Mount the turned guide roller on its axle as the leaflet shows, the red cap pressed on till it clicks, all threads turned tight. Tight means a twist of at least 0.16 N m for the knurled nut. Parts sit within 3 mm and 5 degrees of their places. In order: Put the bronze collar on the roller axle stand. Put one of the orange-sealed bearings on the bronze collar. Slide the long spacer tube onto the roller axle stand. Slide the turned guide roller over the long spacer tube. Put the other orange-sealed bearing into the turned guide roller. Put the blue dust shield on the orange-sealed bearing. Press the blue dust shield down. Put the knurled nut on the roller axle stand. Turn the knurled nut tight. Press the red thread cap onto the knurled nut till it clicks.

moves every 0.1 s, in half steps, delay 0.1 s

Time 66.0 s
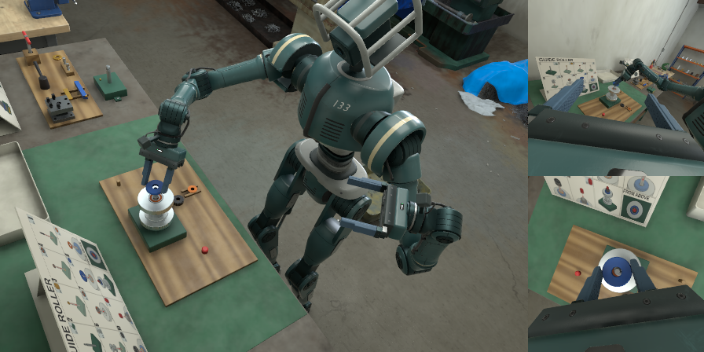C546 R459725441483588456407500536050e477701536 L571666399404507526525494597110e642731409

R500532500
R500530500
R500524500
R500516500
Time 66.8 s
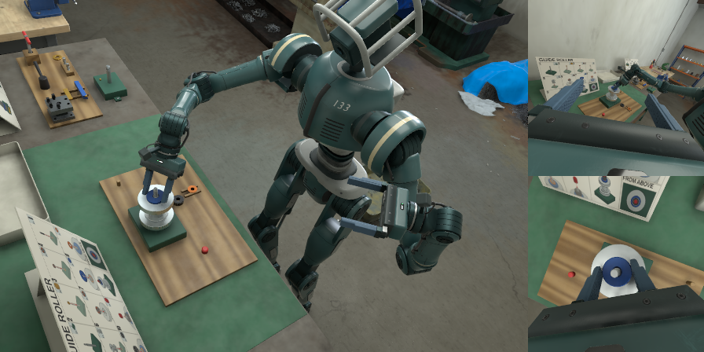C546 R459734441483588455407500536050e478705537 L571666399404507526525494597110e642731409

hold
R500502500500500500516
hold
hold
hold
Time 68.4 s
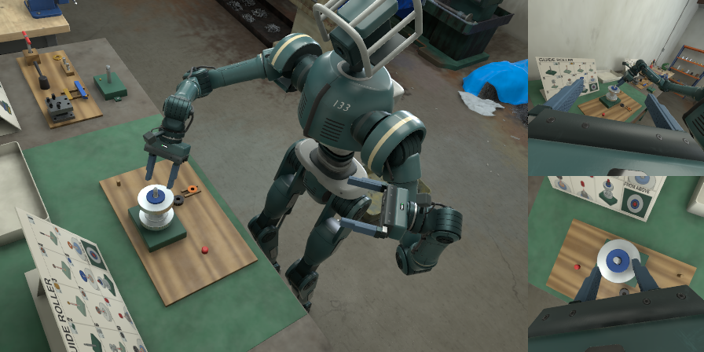C546 R463724449486588455404499529047e477702545 L571666399404507526525494597110e642731409

R538526568506466499500
R536536560504466500500
R531542551504466500500
R528552546506466499500
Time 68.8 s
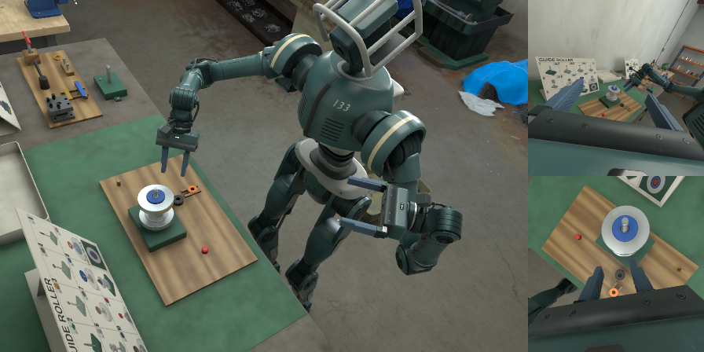C546 R471730463497590456400498503046e478704559 L571666399404507526525494597110e642731409

R527560544506466499500
R527566544504464500500
R527568544504464500500
R524568544505466502500
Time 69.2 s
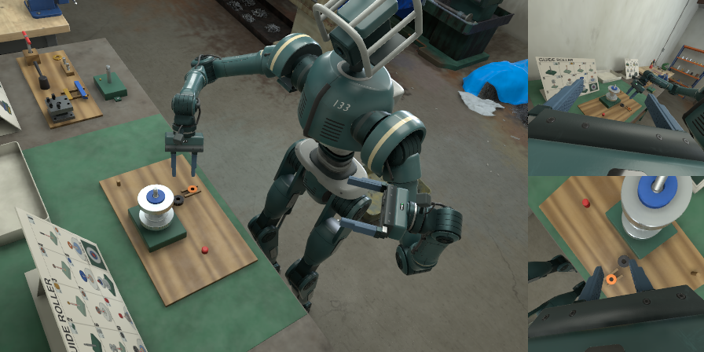C546 R477743473508592461403499477046e482706569 L571666399404507526525494597110e642731409

R522564540504468500500
R517548531504476500500
R510530522504484500500
R506514510
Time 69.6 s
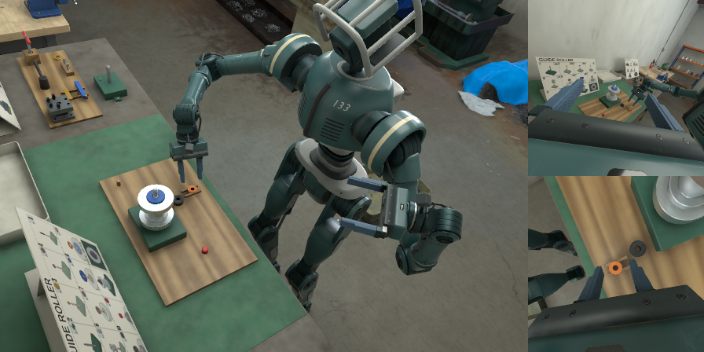C546 R481755481516593466410500457046e484707573 L571666399404507526525494597110e642731409

hold
hold
hold
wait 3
R501512497
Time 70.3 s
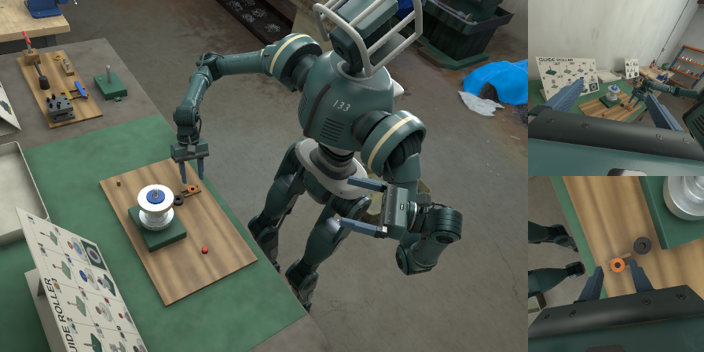C546 R482756481517593467411500455046e484707574 L571666399404507526525494597110e642731409

R502524495
R505536493498498501500
R504540491
R502534495
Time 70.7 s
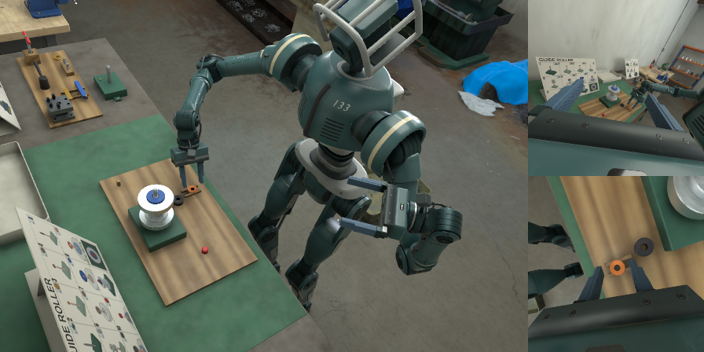C546 R483762480517593467411500454046e485710572 L571666399404507526525494597110e642731409

R501524497
R502514499
hold
hold
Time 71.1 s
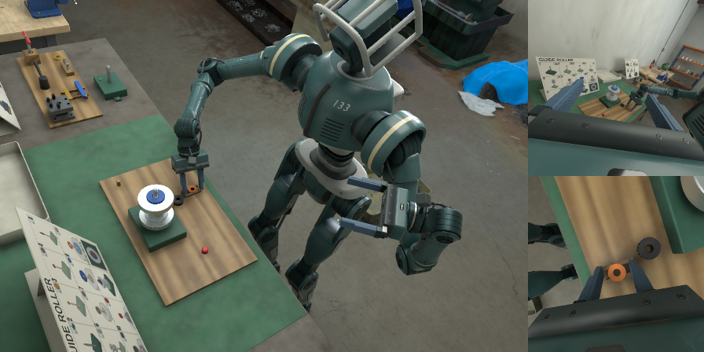C546 R483767479517593467411500454046e486712572 L571666399404507526525494597110e642731409

R498500501500500500460
R498500501500500500460
R500500500500500500460
R500498500500500500464
hold
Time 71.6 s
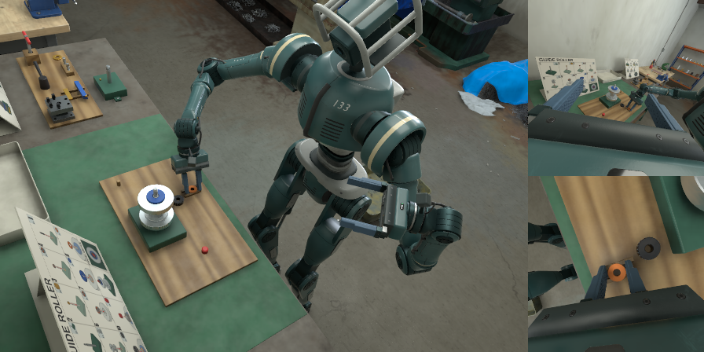C546 R483767479517593467411500454031e486712572 L571666399404507526525494597110e642731409

R500500500
hold
hold
R500486500499502498500
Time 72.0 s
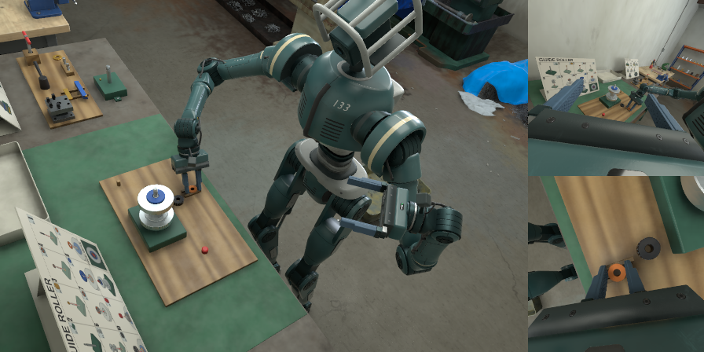C546 R483767479517593467411500454030e486711572 L571666399404507526525494597110e642731409

R499468498499506498500
R494440494500508500500
R491420489500510500500
R486414478500512500500
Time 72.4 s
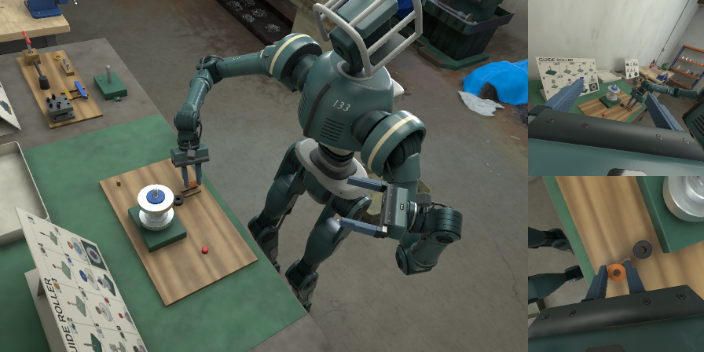C546 R482755478515593465409500460030e484708571 L571666399404507526525494597110e642731409

R481420470500514500500
R477434463500522500500
R473448460500532500500
R469454453500536500500
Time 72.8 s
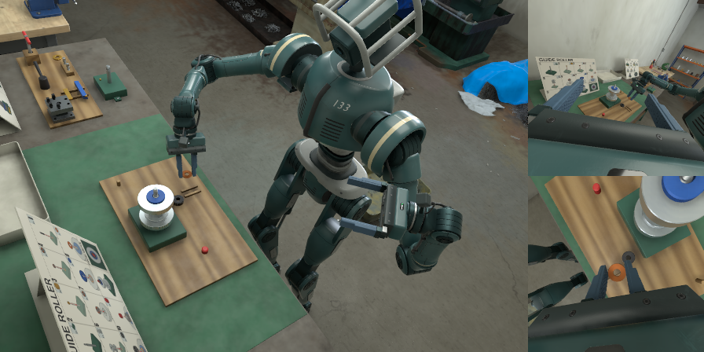C546 R477740470509593464403500476030e480705563 L571666399404507526525494597110e642731409

R463456445500536500500
R458454436500536500500
R456454433500536500500
R456456433500534500500
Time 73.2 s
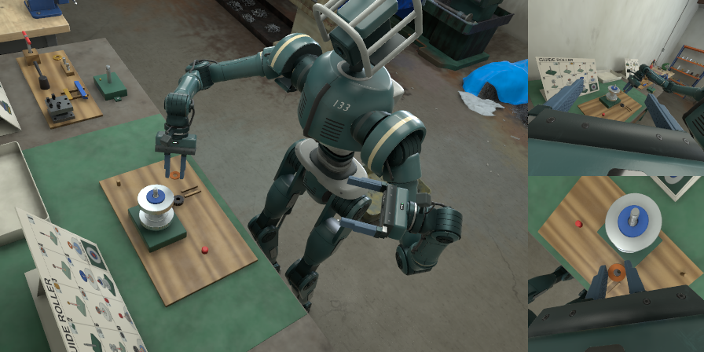C546 R468730457499593463400501504030e477702548 L570666399404507526525494597110e642731409

R459460438500532500500
R469470453498524501500
R480482472498516501500
R490490487
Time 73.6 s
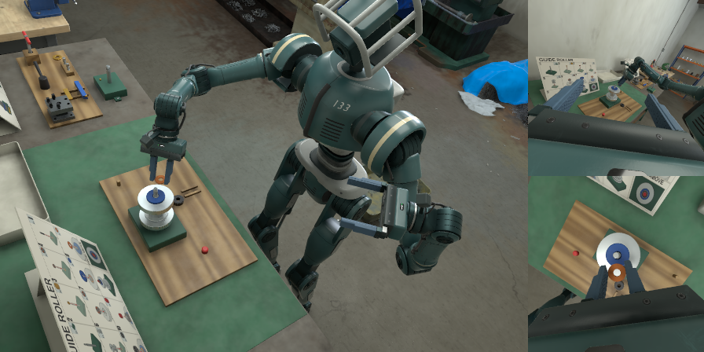C546 R461723447492593463403501522030e476698536 L571666399404507526525494597110e642731409

R498496497
hold
hold
hold
hold
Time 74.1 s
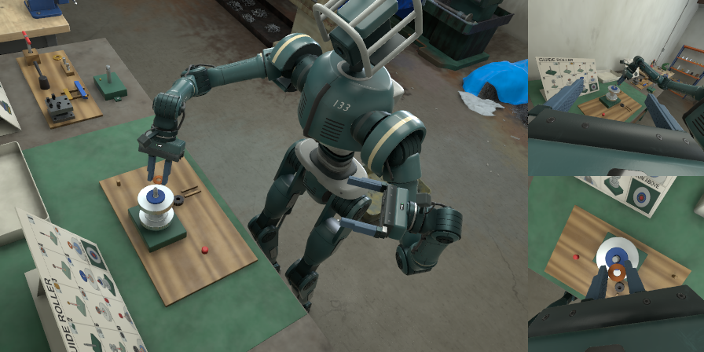C546 R460723446492593463403501523030e476698536 L571666399404507526525494597110e642731409

hold
R496502489
R495506478
R495506475
R497506479
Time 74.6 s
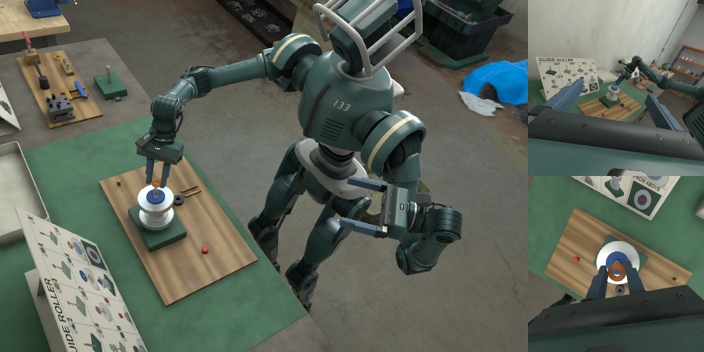C546 R459724442492593463403501523030e476698532 L570666399404507526525494597110e642731409

R498508488
R497512495
R499516498
R500520500
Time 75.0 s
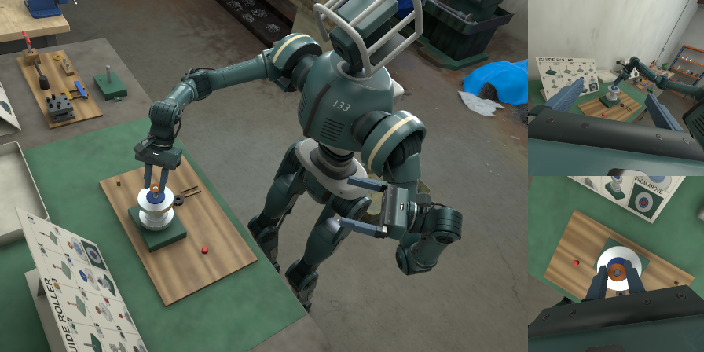C546 R459726441492593463403501523030e477698531 L571666399404507526525494597110e642731409

R500526500
R500530500
R500524500
R500516500
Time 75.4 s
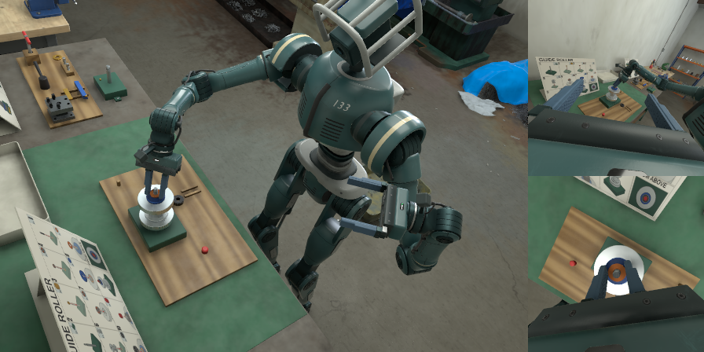C546 R459732441492593463403501523030e477701532 L570666399404507526525494597110e642731409

hold
R500502500
hold
hold
R500502500500500500516
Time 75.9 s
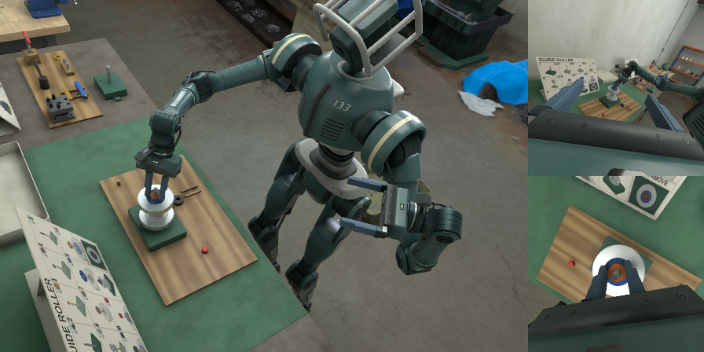C546 R459732441492593463403501523030e478701532 L571666399404507526525494597110e642731409

hold
hold
hold
hold
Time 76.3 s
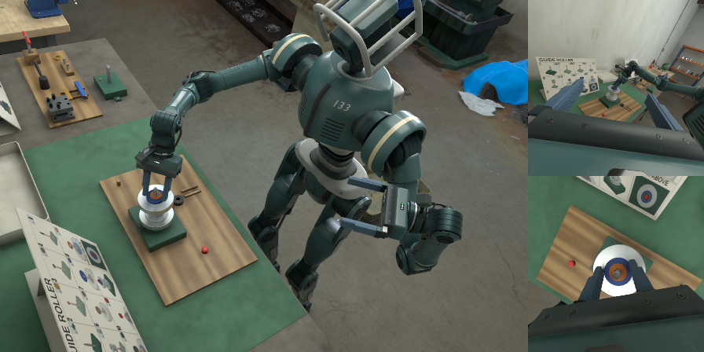C546 R459732440492593463403501523046e478701532 L571666399404507526525494597110e642731409

hold
R499490503
R499474507
R504454516500500500500
R512448525502502499508
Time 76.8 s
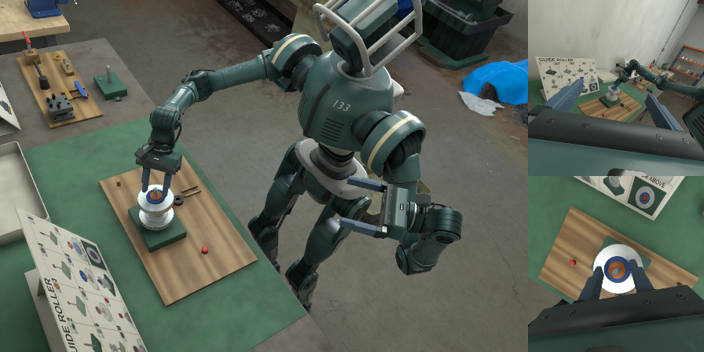C546 R459727442492593463403500523046e477699533 L570666399404507526525494597110e642731409

R515470535507514496500
R519504542511524491500
R524526551513530490500
R528536558513532490500
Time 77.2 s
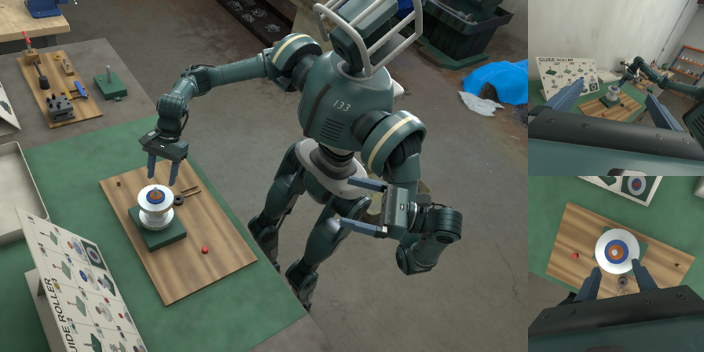C546 R464726452491595471408503538054e476699538 L570666399404507526525494597110e642731409

R527540556513532490500
R523542549514530492500
R519546542516530491500
R517550534515530490500e510528510
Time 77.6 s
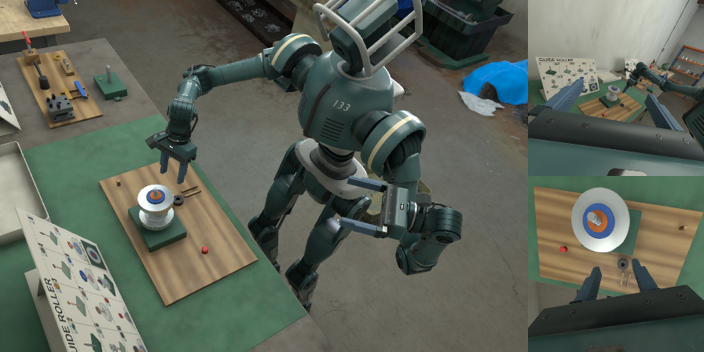C546 R469735463492598483420503559054e477703544 L571666399404507526525494597110e642731409

R514560529513530490500
R510566522513530490500
R506570515513530490500
R504568507513530490500
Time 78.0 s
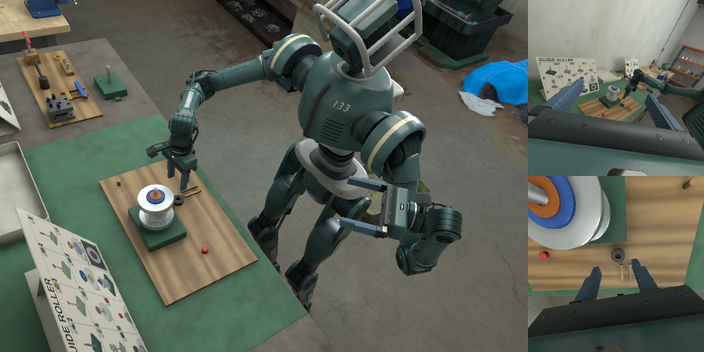C546 R471749468497600495436502577054e480710544 L571666399404507526525494597110e642731408

R504554503510522494500
R501536502507514496500
R501516502503508498500
hold
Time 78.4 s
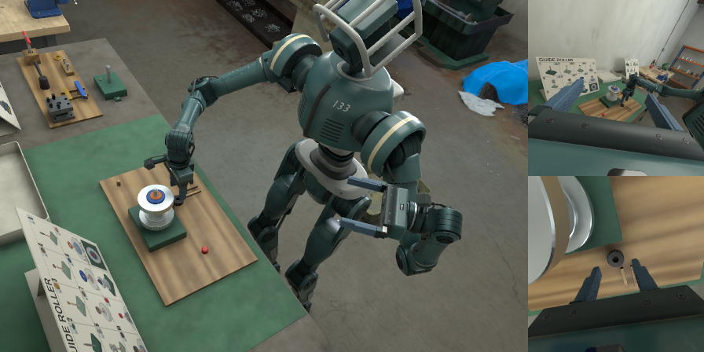C546 R472758468500600501446500584054e482713542 L571666399404507526525494597110e642731408

R500500500
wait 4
R500512500
R499526498498498501500
R499536498
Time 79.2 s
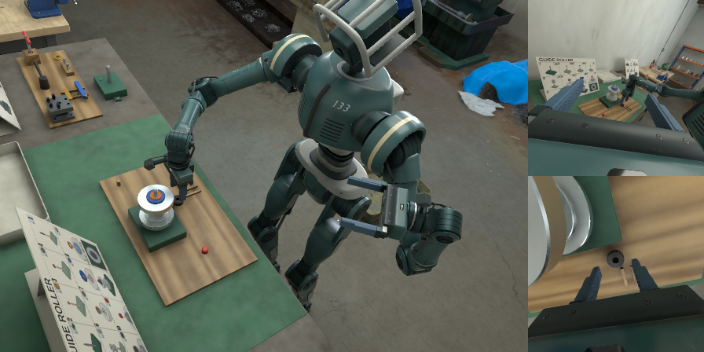C546 R472760468500600501446500584054e482713542 L571666399404507526525494597110e642731408

R500540500
R502536499
R500526500
R500514500
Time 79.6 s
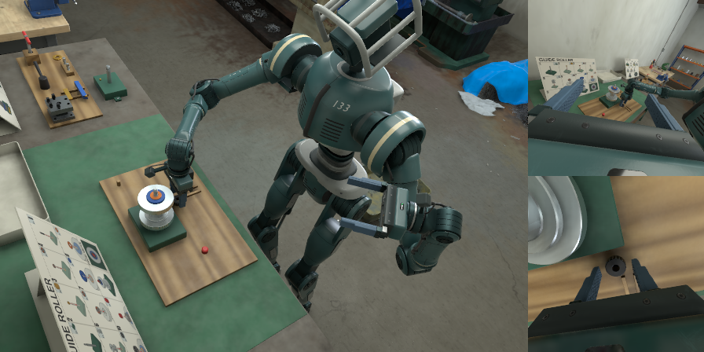C546 R472767468500600500445500584054e484716542 L571666399404507526525494597110e642731408

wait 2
R500498500500500500460
R500498500500500500460
R500500500500500500460
R500500500
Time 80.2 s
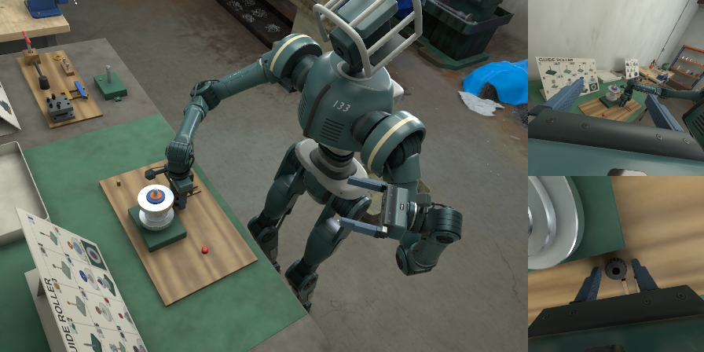C546 R472768468500600500445500584054e484716542 L571666399404507526525494597110e642731408

hold
R500500500500500500460
R500500500500500500463
hold
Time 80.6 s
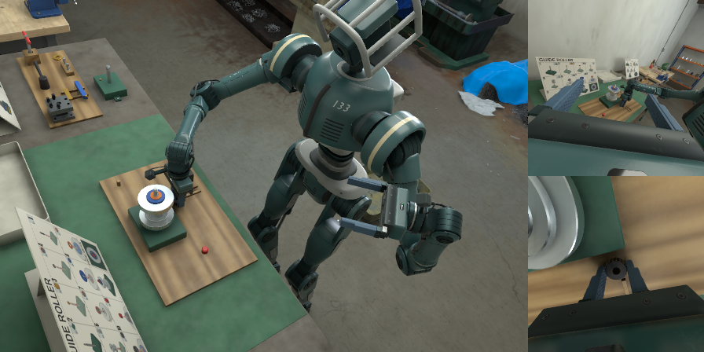C546 R472768468500600500445500584035e484716542 L571666399404507526525494597110e642731408

hold
hold
R500486500
R500470500
R502444499
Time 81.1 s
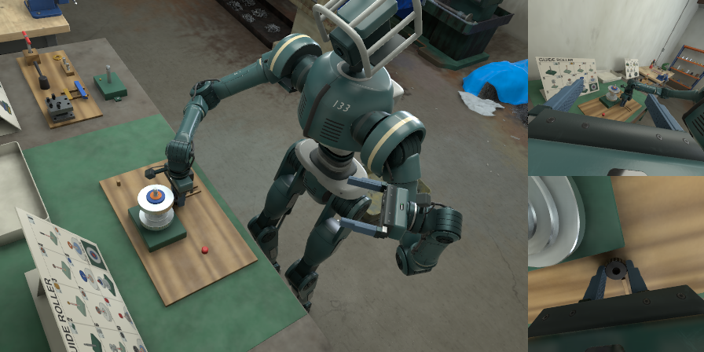C546 R472765468500600500445500584035e483715542 L570666399404507526525494597110e642731408

R504426503500498500500
R506426503500488500500
R506436503500478500500
R509434504502470499500e477452504
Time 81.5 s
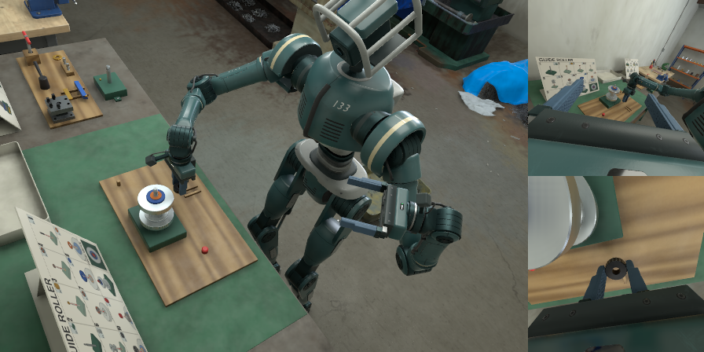C546 R473750469499600500438500579035e480709543 L571666399404507526525494597110e642731408

R512428505502466499500e471434505
R511428503500464500500e472428504
R509434500500464500500e477430499
R502438492499466498500e482434492
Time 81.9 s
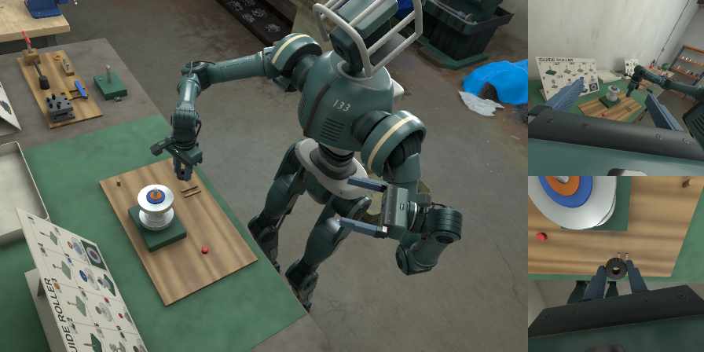C546 R475735469499600500420499559035e474694543 L571666399404507526525494597110e642731409

R496446484501464497500e488446486
R485456474500464500500e493452474
R476466465500466500500e498466467
R469474456500466500500e503478455
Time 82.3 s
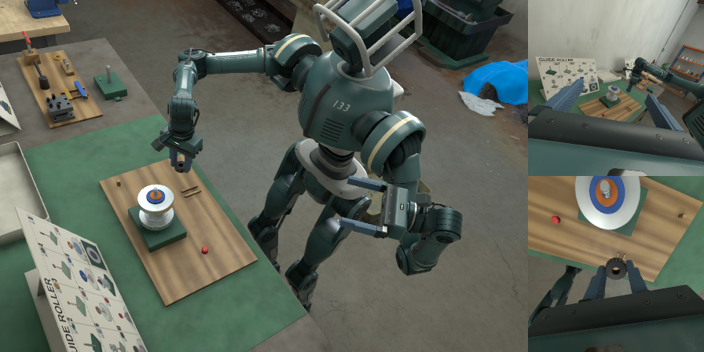C546 R472725464500600500407500536035e472684538 L571666399404507526525494597110e642731409

R462484448500464500500e506480449
R457490444498464501500e509484442
R455492443498466501500e513484440
R464496456499474503500
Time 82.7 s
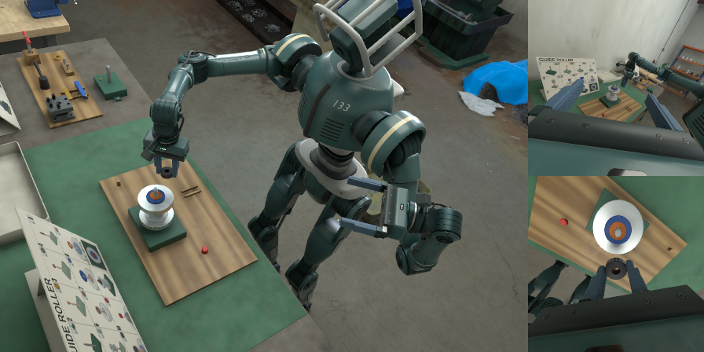C546 R463722452501600500400501510035e474680525 L570666399404507526525494597110e642731409

R477498471499484503500
R490498485498492501500
hold
R500500500500500500500
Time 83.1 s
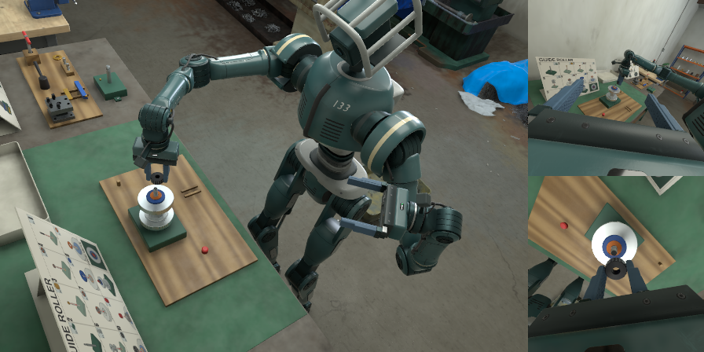C546 R460722448500600500400500502035e475679521 L570666399404507526525494597110e642731409

hold
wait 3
R499502487
R498504476
R498506476
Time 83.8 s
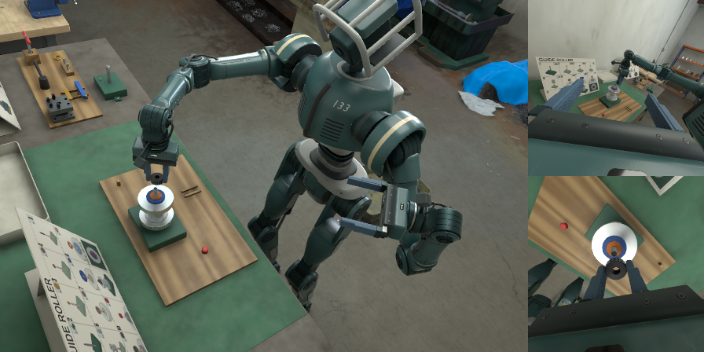C546 R460723446500600500400500502035e476679518 L570666399404507526525494597110e642731409

R498506480
R499508489
R500510496
R499514498
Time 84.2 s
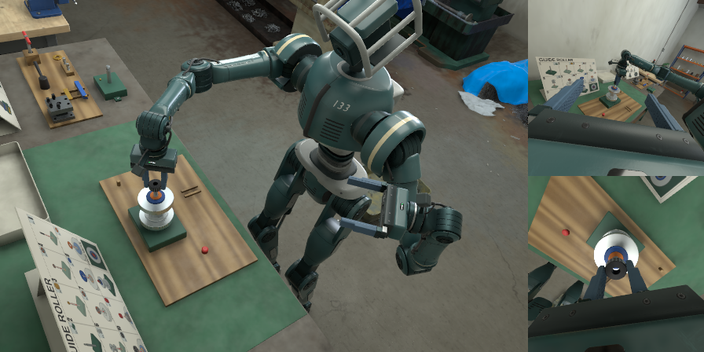C546 R459724443500600500400500502035e478679515 L571666399404507526525494597110e642731409

R500516500
R500518500
R500520500
R500518500
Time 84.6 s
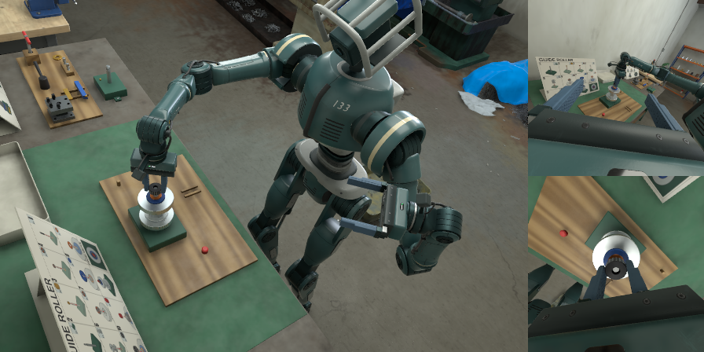C546 R459728443500600500400500502035e478681515 L571666399404507526525494597110e642731409

R500514500
hold
hold
hold
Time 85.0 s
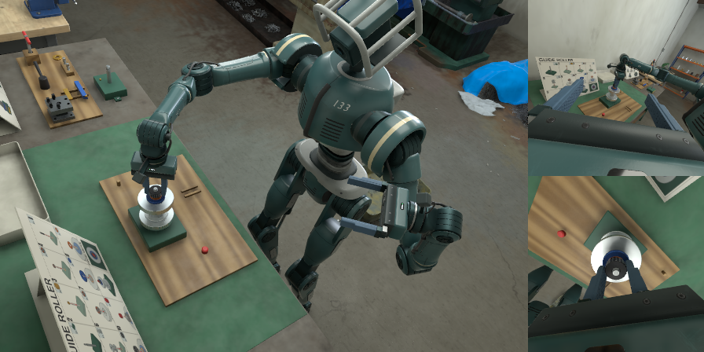C546 R459730443500600500400500502035e478682515 L571666399404507526525494597110e642731409

R500500500
hold
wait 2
R500502500500542500504
R500504500500586500500
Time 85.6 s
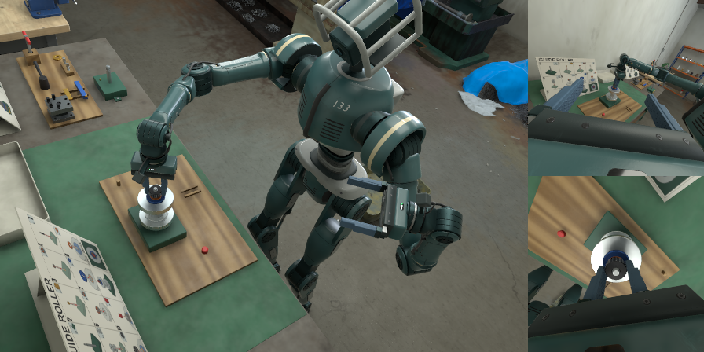C546 R459730443500600500401500514035e478682515 L571666399404507526525494597110e642731409

R500504500500600500500
R500506500500600500500
R500506500500600500500
R500506500500602500500
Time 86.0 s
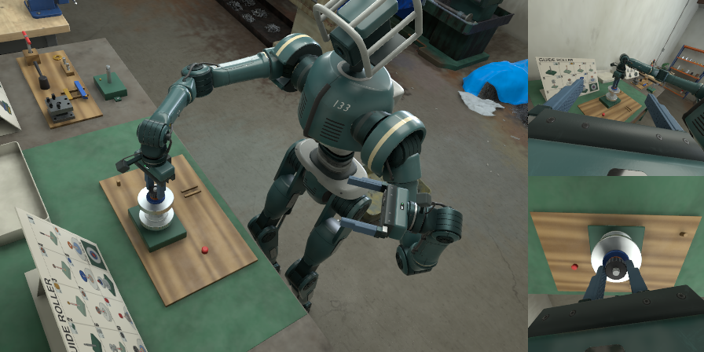C546 R459730443499600500438500579035e478683515 L571666399404507526525494597110e642731409

R500506500500602500500
R500506500499600498500
R500506500499602498500
R500504500500600500500
